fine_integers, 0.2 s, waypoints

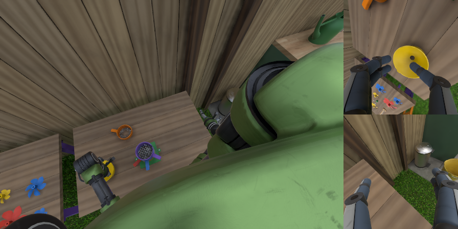R 316 -484 125, 55 -59 -60, -78 -62 -10, 126, tips 0 -75 146, 12 74 147, -12 74 147. L 347 292 147, 39 18 -90, -89 -18 -42, 39, tips 0 28 145, 12 -28 146, -12 -27 146. Base. Camera 85 -30 987, 39 -22 -90, -49 -87 0
31634,-48354,12500,22795,-11630,12099,12610,0,-7484,14559,1151,7361,14675,-1152,7361,14675,34654,29243,14668,-21328,17069,-2738,3882,0,2802,14508,1151,-2833,14649,-1151,-2747,14630,0,0,0

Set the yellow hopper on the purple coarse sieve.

31628,-48356,12502,22791,-11633,12106,12610,0,-7483,14560,1152,7360,14675,-1151,7360,14675,35828,35457,11668,-18701,20331,220,4072,0,3035,14538,1151,-2813,14647,-1151,-2847,14640,55,-37,7
